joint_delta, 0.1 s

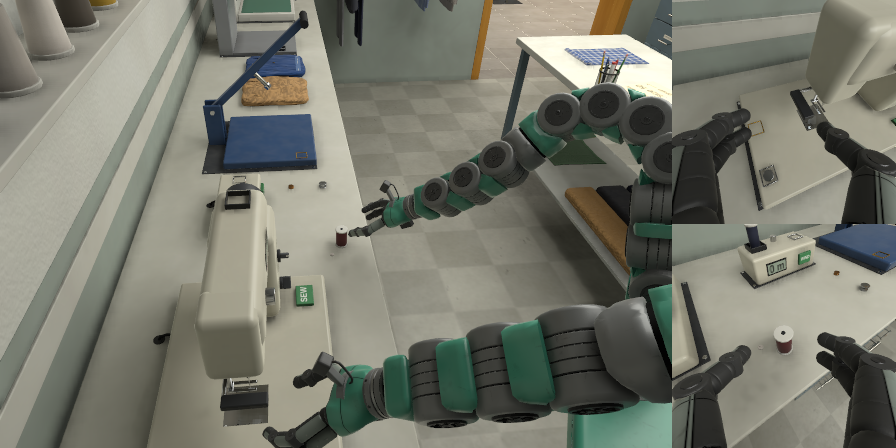R joints 9 6 17 33 17 -8 40, 701 -325 95, 81 -6 -58, -8 -100 0, 73, tips 0 -46 146, 12 44 147, -12 44 147. L joints 11 -3 3 34 20 1 61, 592 297 242, 80 7 -60, 8 -100 0, 73, tips 0 45 145, 12 -44 146, -12 -44 146. Camera 391 636 870, 29 -73 -61, -93 -37 1

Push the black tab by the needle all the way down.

R499501502500498499499495t500504500i500494500m500494500 L499503502499499498498501t500500500i500500500m500500500
